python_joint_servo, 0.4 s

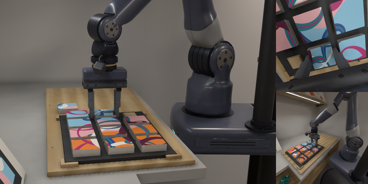R joints -30 26 105 0 49 -72, 379 187 35, 0 0 -100, 98 21 0, 54. Torso joints 426. Camera 323 1143 338, -3 -97 -25, -100 3 2
arm.servo_j([-0.531, 0.458, 1.825, -0.002, 0.858, -1.248])
arm.gripper.move(0.054)
torso.move(0.426)

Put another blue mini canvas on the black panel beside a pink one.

arm.servo_j([-0.532, 0.459, 1.826, -0.003, 0.858, -1.247])
arm.gripper.move(0.069)
